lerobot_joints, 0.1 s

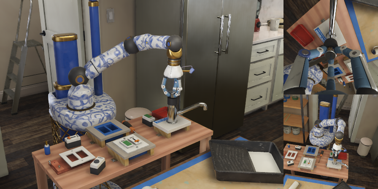R joints 101 -61 91 71 62 99 57, 461 346 202, -2 0 -100, 62 -78 -1, 22, tips 0 -20 146, 16 11 146, -16 10 146. Torso joints 517. Base. Camera 1725 -484 787, -83 43 -36, 46 89 -1
{"j1.pos": 101.1, "j2.pos": -61.0, "j3.pos": 90.7, "j4.pos": 71.4, "j5.pos": 62.3, "j6.pos": 99.3, "j7.pos": 57.4, "grip.pos": 16, "thumb_x.pos": 0.0, "thumb_y.pos": -20.3, "thumb_z.pos": 146.0, "index_x.pos": 15.8, "index_y.pos": 10.6, "index_z.pos": 145.6, "middle_x.pos": -15.6, "middle_y.pos": 9.7, "middle_z.pos": 145.9, "t1.pos": 516.8, "forward.pos": 0.0, "left.pos": 0.0, "turn_left.pos": 0.0}

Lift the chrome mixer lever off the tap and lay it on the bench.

{"j1.pos": 101.8, "j2.pos": -60.0, "j3.pos": 90.2, "j4.pos": 69.7, "j5.pos": 61.8, "j6.pos": 100.5, "j7.pos": 57.8, "grip.pos": 16, "thumb_x.pos": 0.0, "thumb_y.pos": 11.4, "thumb_z.pos": 126.1, "index_x.pos": -19.1, "index_y.pos": -12.5, "index_z.pos": 115.5, "middle_x.pos": 20.3, "middle_y.pos": -11.4, "middle_z.pos": 114.0, "t1.pos": 517.1, "forward.pos": -0.1, "left.pos": -0.1, "turn_left.pos": 0.0}
